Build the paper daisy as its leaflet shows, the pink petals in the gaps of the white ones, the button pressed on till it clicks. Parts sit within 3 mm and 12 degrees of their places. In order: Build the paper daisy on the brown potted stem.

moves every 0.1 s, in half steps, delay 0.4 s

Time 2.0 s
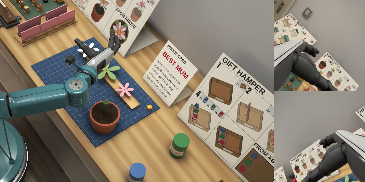C552 R498733477471509595595493530096t515488623i521606624m504606625e420731405 L404728567599506486486497401096t515512623i521394624m504394625e292738515

Rm500499500
Ri498500500m500488501
Ri496500500m500457488
Ri495500500m501443464
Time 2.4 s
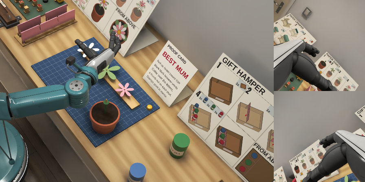C552 R498733476471509595595493529096t515488623i521606624m504606625e420731405 L405728567599506486486497401096t515512623i521394624m504394625e292738514

Rm502458455
Ri498500500m502482467
Rm501496486
Rm500498493
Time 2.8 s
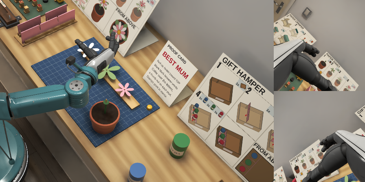C552 R498733476471509595595493530087t515488623i518605624m504574619e420731405 L405727567599506486486497401096t515512623i521394624m504394625e292738514

hold
R501502503496500499500t500505501i500495501m500500497
R503508508491498496500t500510501i500490501
R507516516482494491500t500512501i500488501
